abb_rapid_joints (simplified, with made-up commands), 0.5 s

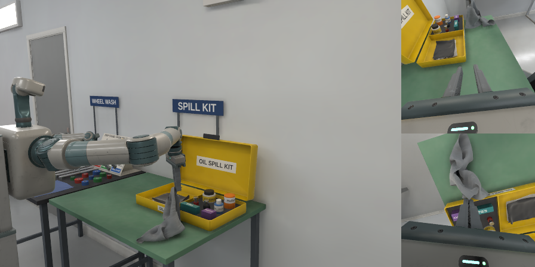R joints 116 75 -113 111 -86 85 -123, 525 -481 201, 9 0 -100, 38 92 4, 3. L joints 70 56 -73 112 115 -51 -47, 560 119 192, 4 -80 -59, -100 -3 -2, 31. Torso joints 732. Base. Camera -503 -1559 697, 73 66 -16, 67 -74 -1
T_ROB_R: MoveAbsJ [116.1,75.1,-113.0,110.9,-86.1,85.1,-123.0], v10, fine, tool0;
T_ROB_R: g_MoveTo 2.6;
T_ROB_L: MoveAbsJ [70.4,56.3,-73.1,111.9,115.0,-51.3,-46.8], v10, fine, tool0;
T_ROB_L: g_MoveTo 31.5;
Set_torso [732.4];
Set_base [0.0,0.0,0.0];

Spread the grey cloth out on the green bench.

T_ROB_R: MoveAbsJ [125.0,72.0,-107.6,115.4,-77.9,90.5,-110.1], v300, fine, tool0;
T_ROB_R: g_MoveTo 2.4;
T_ROB_L: MoveAbsJ [64.8,57.7,-70.3,111.6,120.7,-48.5,-54.1], v50, fine, tool0;
Set_base [-0.1,0.0,0.0];
